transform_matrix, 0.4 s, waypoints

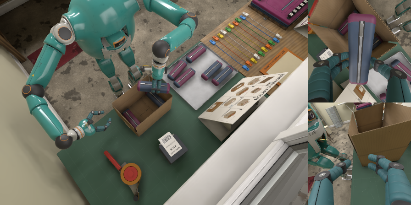R 499 -278 154, -21 84 -50, 97 13 -19, 40, tips 0 -29 145, 12 28 147, -12 28 146. L 536 23 249, 12 -20 -97, -79 57 -21, 46, tips 0 32 145, 12 -31 146, -12 -31 146. Base. Camera 908 -208 1096, -33 19 -93, 55 84 -2
right matrix: 0.091 0.973 -0.212 0.499 0.522 0.135 0.842 -0.278 0.848 -0.188 -0.496 0.154; gripper: 0.040; thumb: 0.000 -0.029 0.145; index: 0.012 0.028 0.147; middle: -0.012 0.028 0.146
left matrix: -0.600 -0.792 0.115 0.536 -0.795 0.573 -0.200 0.023 0.092 -0.212 -0.973 0.249; gripper: 0.046; thumb: 0.000 0.032 0.145; index: 0.012 -0.031 0.146; middle: -0.012 -0.031 0.146
base: 0.000 0.000 0.000

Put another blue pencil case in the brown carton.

right matrix: 0.091 0.973 -0.212 0.499 0.521 0.135 0.843 -0.278 0.848 -0.187 -0.495 0.154; index: 0.012 0.028 0.146
left matrix: -0.894 -0.444 0.054 0.554 -0.443 0.860 -0.253 -0.070 0.066 -0.250 -0.966 0.199; gripper: 0.031; thumb: 0.000 0.007 0.137; index: 0.012 -0.012 0.141; middle: -0.012 -0.012 0.141
